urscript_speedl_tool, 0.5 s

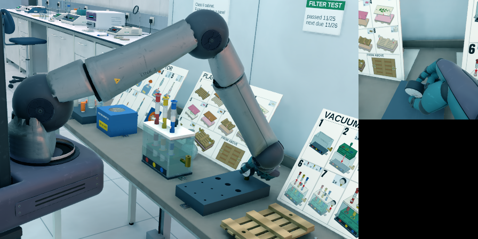R 243 490 1141, -42 68 60, 82 0 57, 17, tips 15 25 124, 15 70 126, 6 43 74, -10 40 66, -21 39 59. Base. Camera 1340, 2 29 96, 100 -7 0

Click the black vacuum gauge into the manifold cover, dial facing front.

speedl(in_tool([0.001, -0.001, 0.003, 0.00, 0.00, 0.00]), a=5)
rq_move(231)
set_thumb([0.001, 0.010, 0.000])
set_index([0.000, -0.013, 0.000])
set_middle([0.000, 0.000, 0.000])
set_ring([0.000, 0.000, 0.000])
set_little([0.000, 0.000, 0.000])
set_base([0.000, 0.000, 0.000])
